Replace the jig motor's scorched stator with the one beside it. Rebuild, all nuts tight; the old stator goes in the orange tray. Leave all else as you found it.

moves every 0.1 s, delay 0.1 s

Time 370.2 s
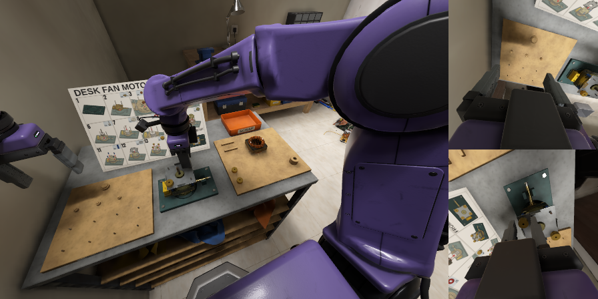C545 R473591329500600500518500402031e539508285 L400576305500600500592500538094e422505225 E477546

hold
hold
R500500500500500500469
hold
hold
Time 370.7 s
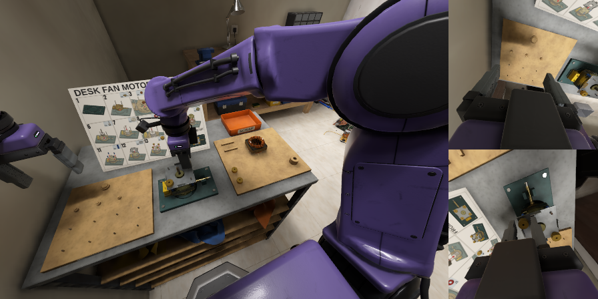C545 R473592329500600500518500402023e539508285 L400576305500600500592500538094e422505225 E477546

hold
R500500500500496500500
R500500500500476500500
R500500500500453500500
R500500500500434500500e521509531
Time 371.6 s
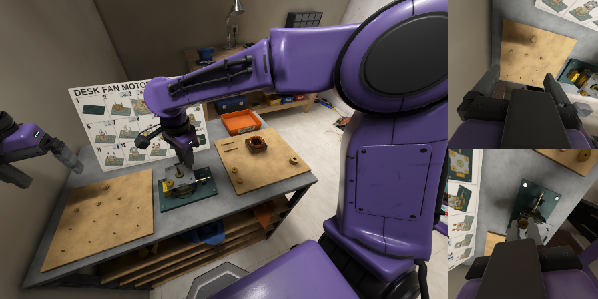C545 R473592329500600501577500436021e546511295 L400576305500600500592500538094e422505225 E477546

R500500500499422500500e518524536
R500500500499421500500
R500500500499421500500e514528534
R499500500500421500500
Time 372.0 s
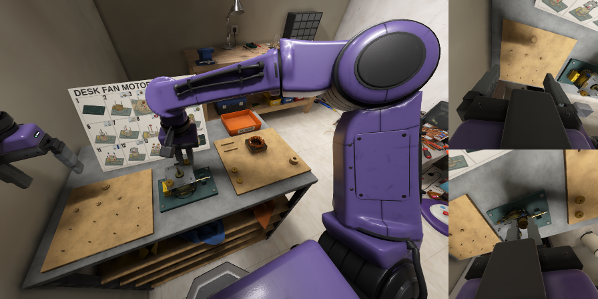C545 R473592329500600500599500516021e552518306 L400576305500600500592500538094e422505225 E477546

R499500500500421500500e510529529
R499500500500421500500
R499500500499421500500e507532526
R499500500499421500500
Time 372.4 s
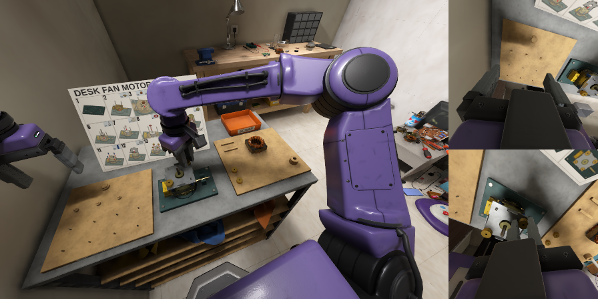C545 R473592329500600500542500591021e555526315 L400576305500600500592500538094e422505225 E477546

R499500500499421500500e504532522
R499500499499421501500
R499500499499421501500e502533519
R499500499499421501500
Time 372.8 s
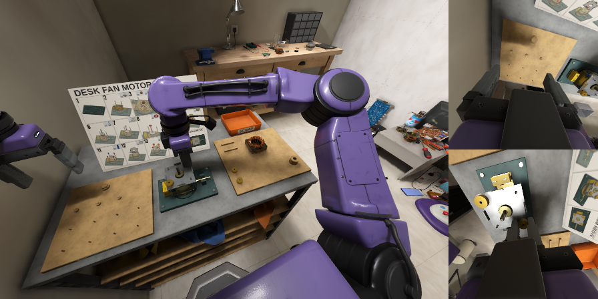C545 R473592329501600500459500591021e557536322 L400576305500600500592500538094e422505225 E477546

R499500499500421500500e498534516
R499500499500421500500
R499500499500421500500
R500500499499421500500e495533511
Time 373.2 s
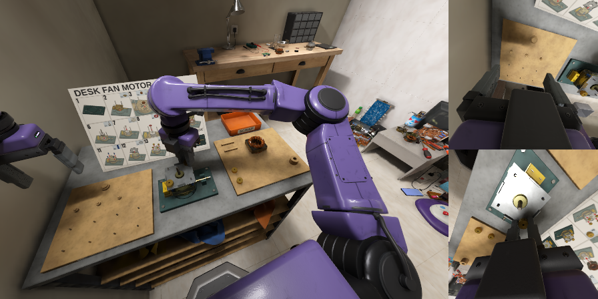C545 R473592329500600500408500538021e557546327 L400576305500600500592500538094e422505225 E477546

R500500498500421500500
R500500499500421500500e492535509
R500500499500421500500
R500500499500421500500
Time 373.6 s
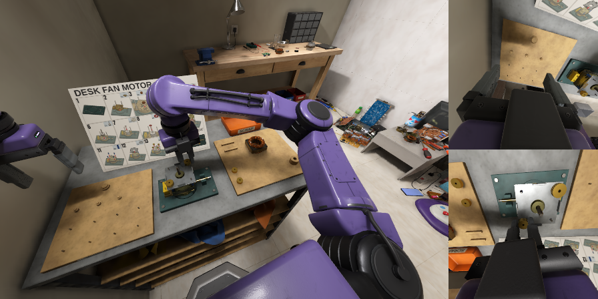C545 R473592329500600500416500446021e555556331 L400576305500600500592500538094e422505225 E477546

R500500499500421500500
R500500499500421500500e493518502
R500500499500421500500
R500500499500421500500
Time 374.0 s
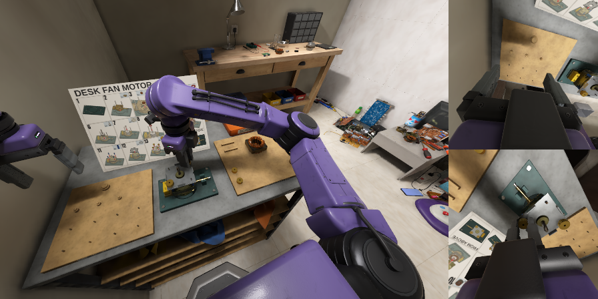C545 R473592329500600500486500401021e553565332 L400576305500600500592500538094e422505225 E477546

R500500500500421500500
R500500500500421500500
R499500500499425500500
R499500500500445500500
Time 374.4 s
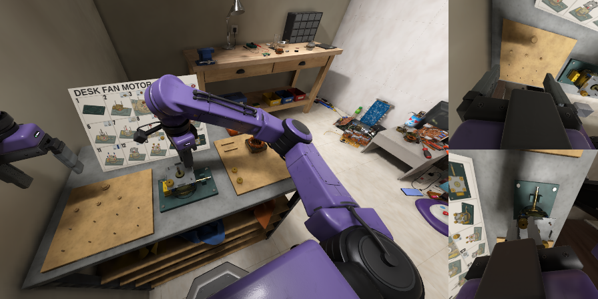C545 R474592329500600500566500425021e550571332 L400576305500600500592500539094e422505225 E477546

hold
R499500500500487500500
hold
hold
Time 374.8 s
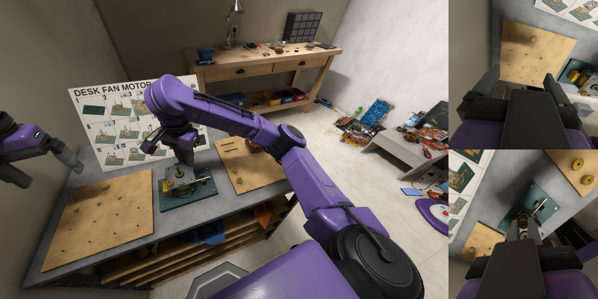C545 R473592329500600500593500464021e548574332 L400576305500600500592500538094e422505225 E477546

hold
R500500500500506500511
R500500500500514500500
R500500500500534500500e504495501
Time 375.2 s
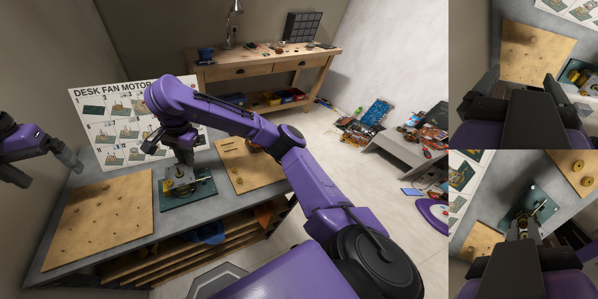C545 R473592329500600500593500464031e548574332 L400576305500600500592500538094e422505225 E477546

R500500500500553500500
R500500500500567500500
R500500500500574500500
R500500500500576501500
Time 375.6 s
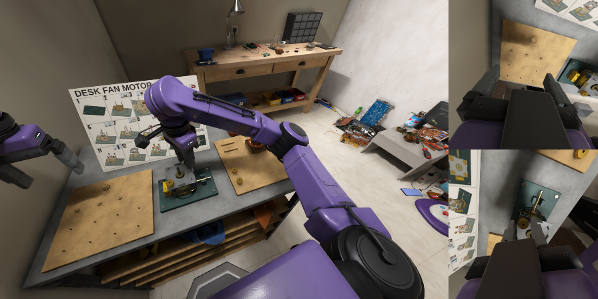C545 R473592329501600500574500433032e550571332 L400576305500600500592500538094e422505225 E477546

R500500500500577501500e513470497
R500499500500577501500e511471496
R500499500500577500500
R500499500500577500500e508470494
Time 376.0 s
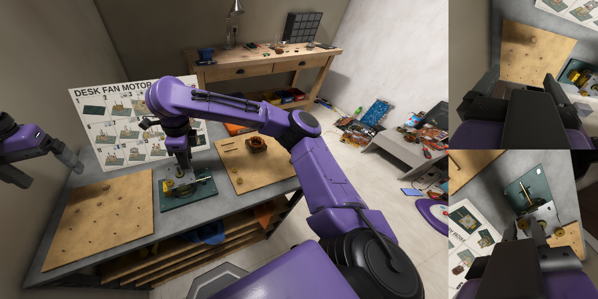C545 R473592329500600500501500400032e554562332 L400576305500600500592500538094e422505225 E477546

R500500500500577500500
R500500500500578500500e507470491
R500500501500578500500
R500499501500578500500e504470489
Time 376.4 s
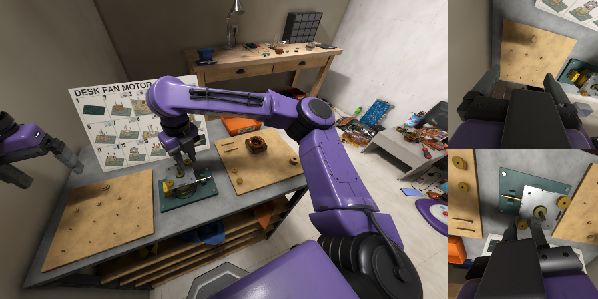C545 R473592328500600500419500441032e556552330 L400576305500600500592500538094e422505225 E477546

R500499500501577500500
R500499500500577500500e502471487
R501500500500577500500
R501500500500577500500e500471484
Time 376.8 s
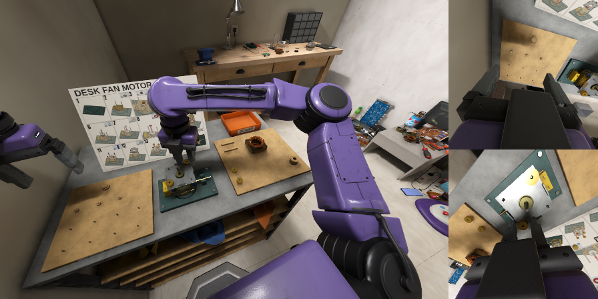C545 R473592329500600500401500511032e557542326 L400576305500600500592500538094e422505225 E477546

R500500500500577500500
R500500500500577500500e497471480
R500499500500578500500
R500499500500578500500e494472477
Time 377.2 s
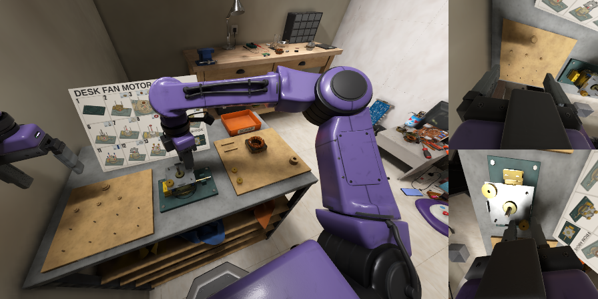C545 R473592329500600500442500581032e557532320 L400576305500600500592500538094e422505225 E477546

R500499500500578500500
R500500500500577500500e491473475
R500500500500577500500
R500499500500577500500e488475472
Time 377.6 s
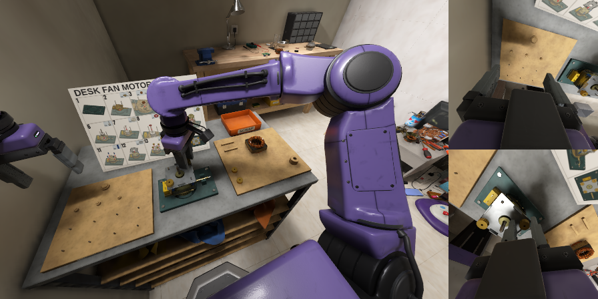C545 R473592328500600500533500595032e554523312 L400576305500600500592500539094e422505225 E477546

R500499500500577500500
R501499501500577500500
R501500501500577500500e483479467
R501500501500578500500
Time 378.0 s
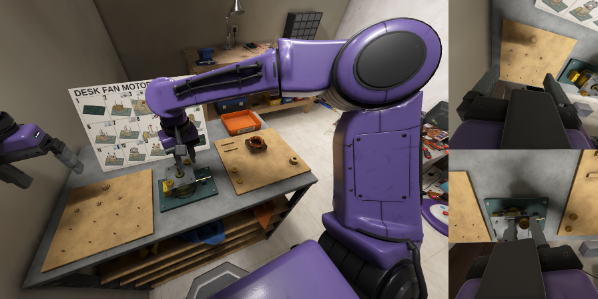C545 R473592328500600500592500539032e550515303 L400576305500600500592500538094e422505225 E477546

R500500500500574500500
R500499500501554500500e485490476
R500499500501531500500
hold
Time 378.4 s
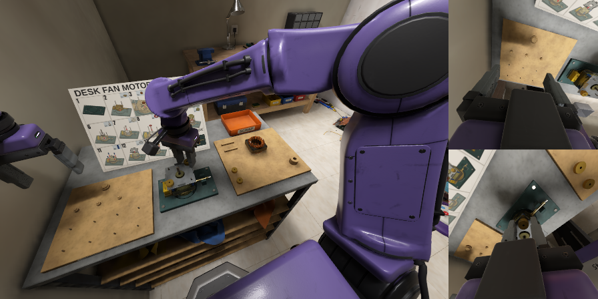C545 R473593329500600500595500468032e544510293 L400576305500600500592500538094e422505225 E477546

hold
hold
hold
R500500500500500500469
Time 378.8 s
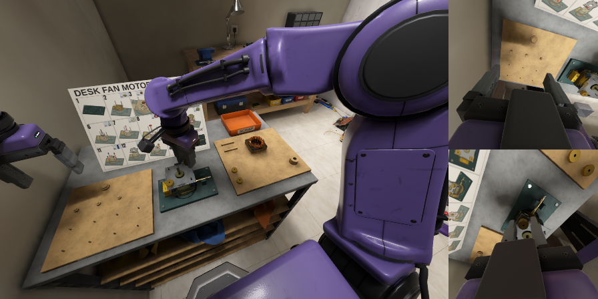C545 R473592329500600500587500452032e543509291 L400576305500600500592500538094e422505225 E477546

hold
R500500500
hold
R500500500500496500500
R500500500500476500500
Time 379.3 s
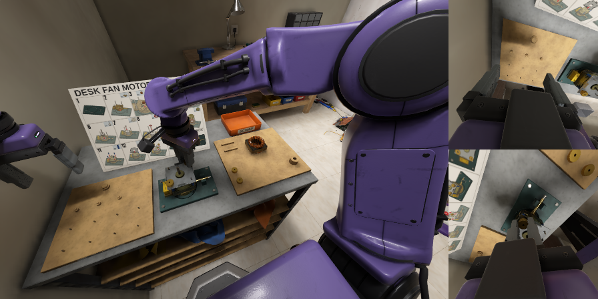C545 R473592329500600500587500452021e543509292 L400576305500600500592500538094e422505225 E477546

R500500500499453500500
R500500500499435500500e518515531
R500500500499426500500
R499500500499423500500
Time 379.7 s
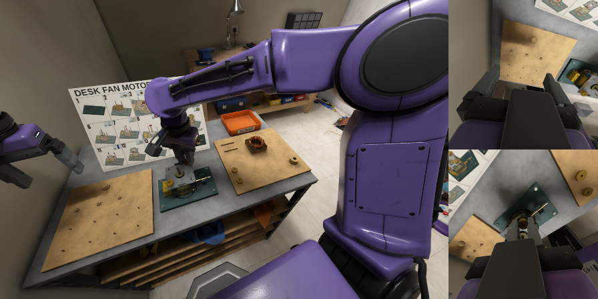C545 R473592329500600500599500488021e546511296 L400576305500600500592500538094e422505225 E477546

R499500500500422500500e518524535
R499500500500421500500
R499500500499421500500
R499500500499421500500e512529531
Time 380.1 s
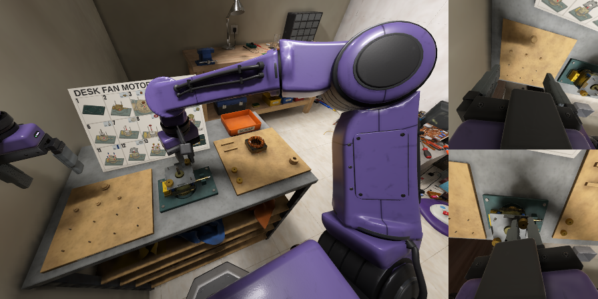C545 R473592329501600500582499558021e552518307 L400576305500600500592500538094e422505225 E477546

R499500500499422500500
R499500500499422501500e509531528
R499500500499422501500
R499500499499421501500e506532524
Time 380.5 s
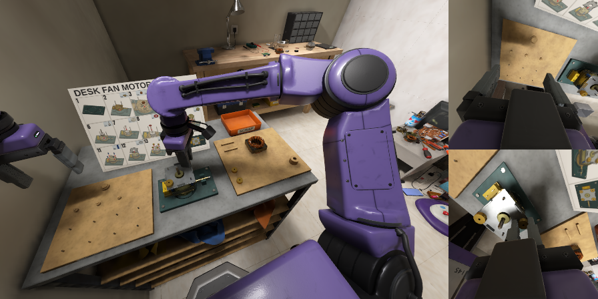C545 R474592329501600500499500600021e555527316 L400576305500600500592500538094e422505225 E477546

R499500499500421500500
R499500499500421500500e502533520
R499500499499421500500
R499500499499421500500e499534517
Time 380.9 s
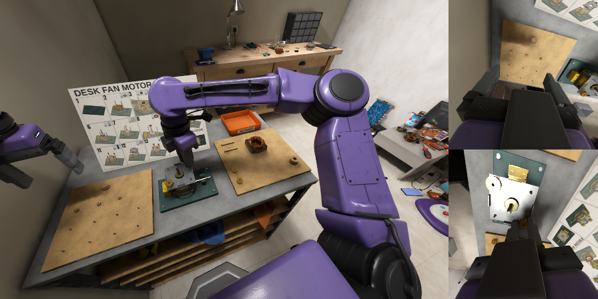C545 R473592329500600500431500572021e557536322 L400576305500600500592500538094e422505225 E477546

R499500498499421500500
R500500498499421500500e497533514
R500500498499421500500
R500500499499422500500e495533511
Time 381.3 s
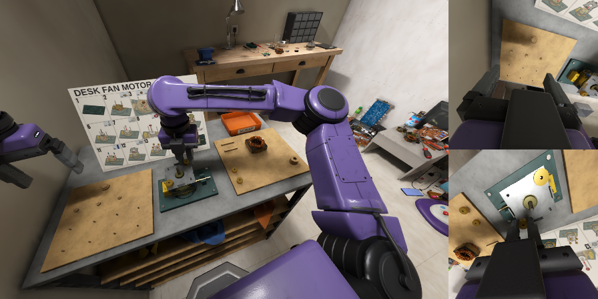C545 R473592329500600500401500485021e557546327 L400576305500600500592500539094e422505225 E477546

R500500499500422500500
R500500499500421500500e492533508
R500500499500421500500
R500500499500421500500e490534506
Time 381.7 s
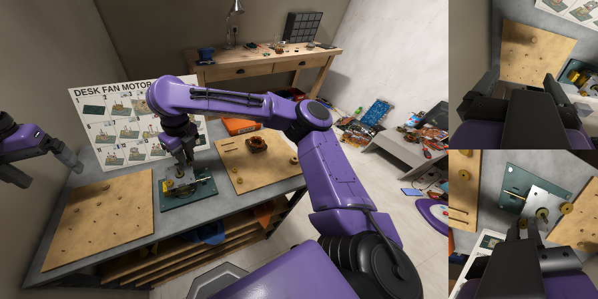C545 R473592329500600500447500415021e555556331 L400576305500600500592500538094e422505225 E477546

R500500499500421500500
R500500500500421500500
R500500500499421500500e487530501
R500500500499422500500 Le500501500
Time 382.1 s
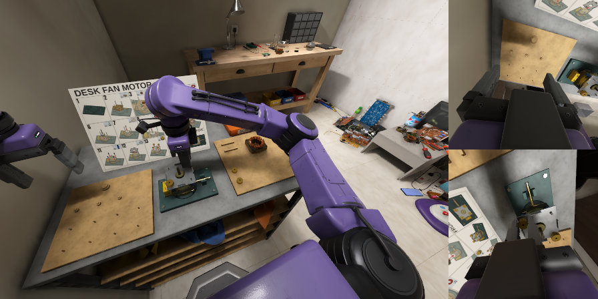C545 R473592329500600500529500404021e552566332 L400576305500600500592500538094e422505225 E477546

R500500500499425500500
R500500500500445501500
R499500500500468501500
hold
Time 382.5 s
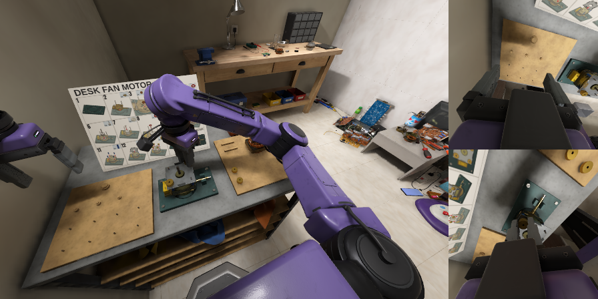C545 R474592329500600500589500454021e549574332 L400576305500600500592500538094e422505225 E477546

hold
hold
hold
R500500500500506500511
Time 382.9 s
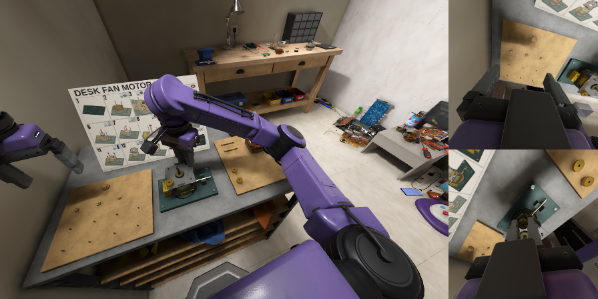C545 R473592329500600500594500465021e548575332 L400576305500600500592500538094e422505225 E477546

R500500500500514500500
R500500500500534500500
R500500500500553500500e508487501
R500500500500567500500 Le500500500
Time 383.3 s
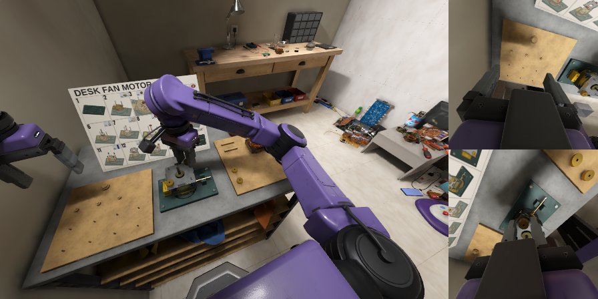C545 R473592329500600500591500458032e549573332 L400576305500600500592500538094e422505225 E477546

R500500500500574500500
R500500500500576500500
R500499500501577501500e512468497
R500499500501577501500
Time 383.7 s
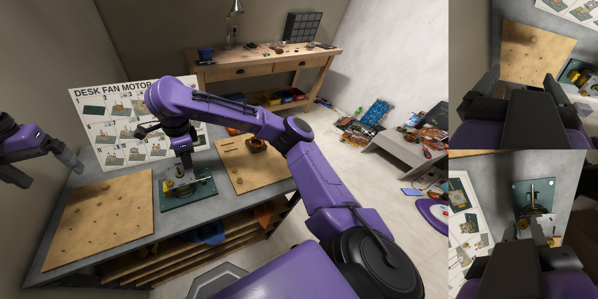C545 R473592329501600500532499405032e552566332 L400576305500600500592500539094e422505225 E477546

R500500500501577501500e510470495
R500499500500578500500
R500500500500578500500e507471493
R500499500500578500500
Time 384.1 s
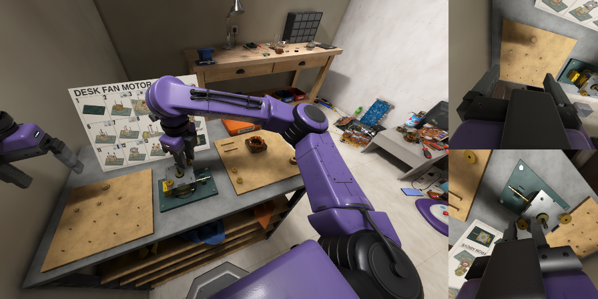C545 R473592329500600500460500408032e555556331 L400576305500600500592500539094e422505225 E477546

R500500500500577500500
R500499500500577501500e505470489
R500499501500577501500
R500499500500577500500e503472487
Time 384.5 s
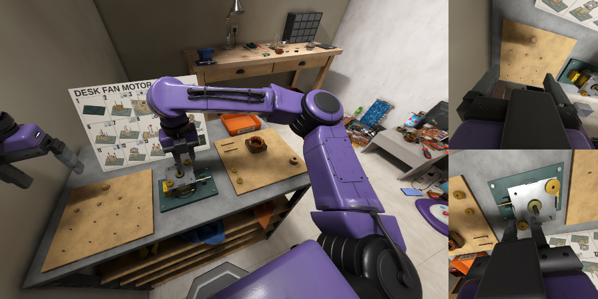C545 R473592328500600500402500479032e556546328 L400576305500600500592500538094e422505225 E477546

R500500500500577500500
R500500500500577500500e499471483
R500500500500577500500
R501499500500578500500e497471480
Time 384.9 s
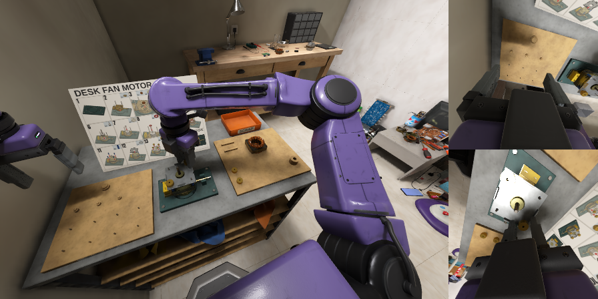C545 R473592329500600500414500550032e557537323 L400576305500600500592500538094e422505225 E477546

R501499501500578500500
R500499500500578500500e494472478
R500500500500577500500
R500500500500577500500
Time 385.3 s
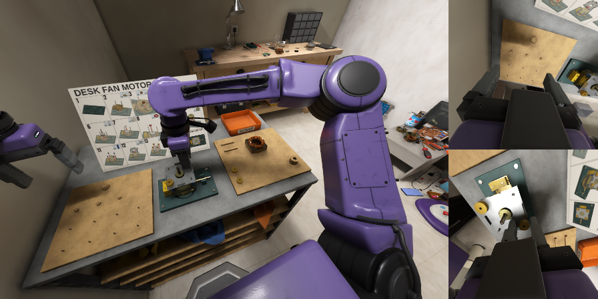C545 R473592329500600500491500600032e556527316 L400576305500600500592500539094e422505225 E477546

R500500500500577500500e490473472
R500499501500577500500
R500499500500577500500e487477470
R501499501500577500500
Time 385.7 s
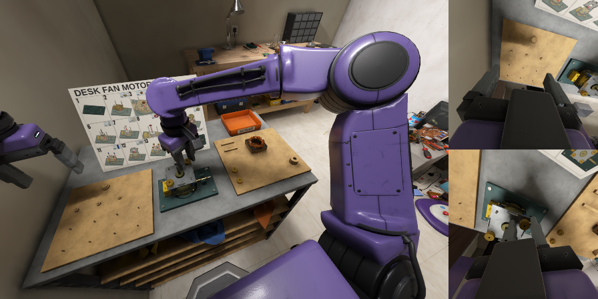C545 R473592328500600500560500580032e552519308 L400576305500600500592500538094e422505225 E477546

R501499500500578500500
R500499500500578500500e481481466
R500499500500574500500
R500500501501554500500
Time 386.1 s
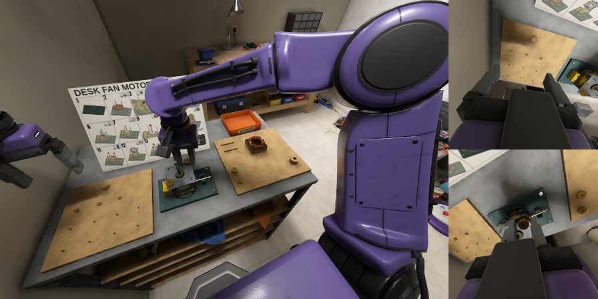C545 R473592328500600500600500508032e547512297 L400576305500600500592500539094e422505225 E477546

R500500501
hold
R500500500500504500500
R500500500
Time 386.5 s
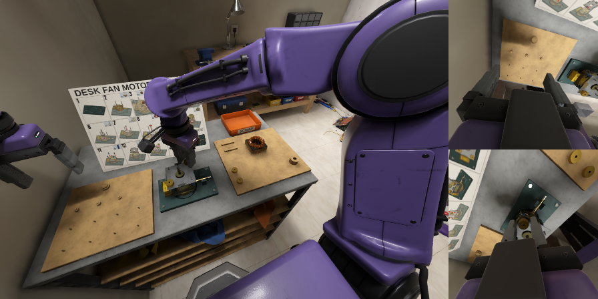C545 R473592329500600500588500453032e543509291 L400576305500600500592500538094e422505225 E477546

hold
R500500500500500500469
hold
hold
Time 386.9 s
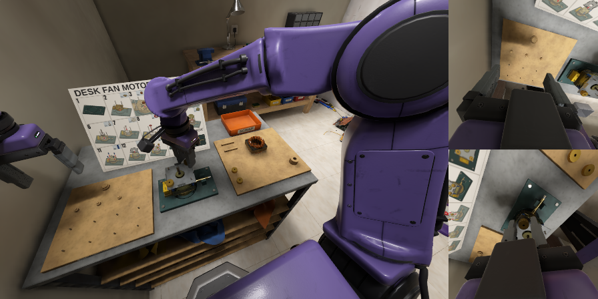C545 R473592329500600500587500452032e543509291 L400576305500600500592500538094e422505225 E477546

hold
R500500500500496500500
R500500500500476500500
R500500500500453500500e515510524
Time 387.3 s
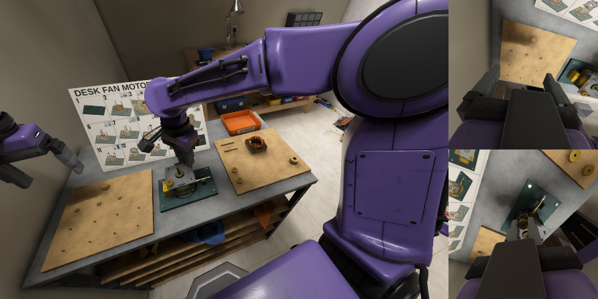C545 R473592329500600500588500452021e543509291 L400576305500600500592500538094e422505225 E477546

R500500500500435500500
R500500500499426500500
R500500500499423500500e519522537
R499500500499421500500
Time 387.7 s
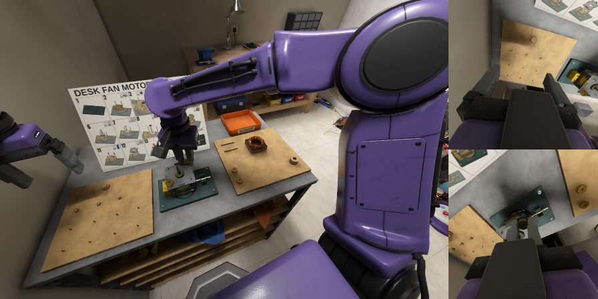C545 R473592329500600501600500508021e548513299 L400576305500600500592500538094e422505225 E477546

R499500500499421500500
R499500500499421500500e514528533
R499500500500422500500
R499500500500422500500e511531530
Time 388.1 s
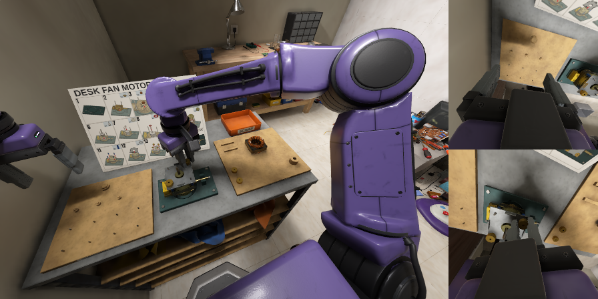C545 R473592329500600500559500581021e553520309 L400576305500600500592500538094e422505225 E477546

R499500500500422500500
R499500500499421500500
R499500499499421500500e505532523
R499500499499421500500
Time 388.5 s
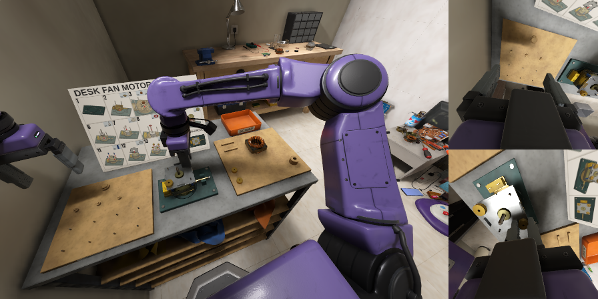C545 R473592329501600500488500599021e556529318 L400576305500600500592500538094e422505225 E477546

R499500499499421501500
R499500499499421500500e501532518
R500500499499421500500
R500500498499422500500e498534516
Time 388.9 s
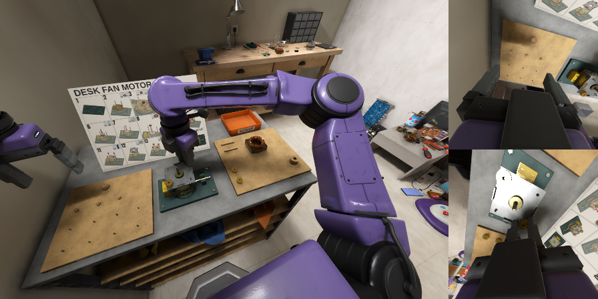C545 R473592329500600500412500547021e557538324 L400576305500600500592500539094e422505225 E477546

R500500499499422500500
R500500499499421500500
R500500499500421500500e495533511
R500500499500421500500
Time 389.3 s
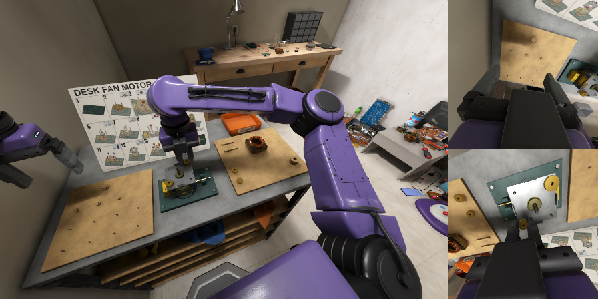C545 R473592329500600500403500474021e556548328 L400576305500600500592500538094e422505225 E477546

R500500499500421500500e492535509
R500500499500421500500
R500500499500421500500
R500500499500422500500e490532504
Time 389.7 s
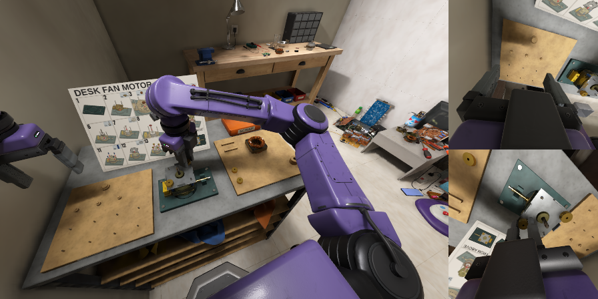C545 R473592329500600500466500406021e554559331 L400576305500600500592500538094e422505225 E477546

R500500500500422500500
R500500500499422500500
R500500500499421500500
R500500500499425500500e489525500
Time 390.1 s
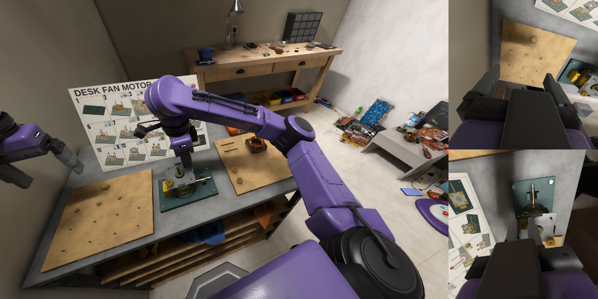C545 R473592329500600500539500408021e551568332 L400576305500600500592500538094e422505225 E477546

R500500500500445500500
R500500500500468501500
hold
hold
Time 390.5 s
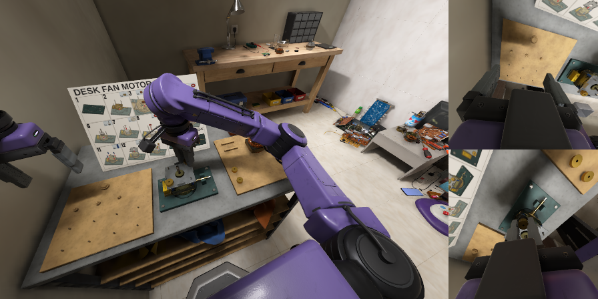C545 R473591329501600500591499459021e548573332 L400575305500600500592500539094e422505225 E477546

hold
hold
R499500500500506500510
R499500500500514500500
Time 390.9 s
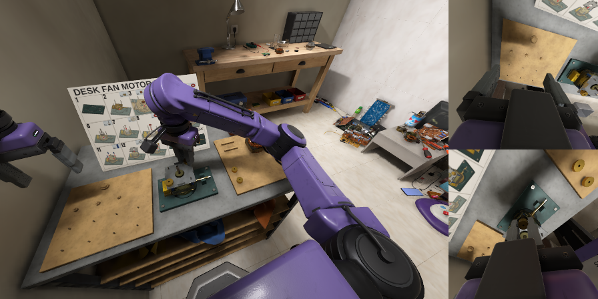C545 R473591329500600500594500465021e548574332 L400575305500600500592500539094e422505225 E477546

R500500500500534500500
R500500500500553500500e508487501
R501500500500567500500 Le500497500
R500500500500574500500
